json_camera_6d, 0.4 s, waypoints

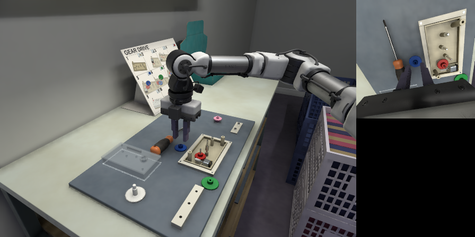R 8 54 662, 1 88 47, 88 22 -43, 25. Camera 418, 0 -88 -47
{"arm": {"position": [0.008, 0.054, 0.662], "rotation": [0.479, -0.413, 0.775, 0.878, 0.218, -0.427], "gripper": 0.025}}

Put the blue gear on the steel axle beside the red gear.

{"arm": {"position": [0.008, 0.081, 0.676], "rotation": [0.479, -0.413, 0.775, 0.878, 0.218, -0.427], "gripper": 0.025}}
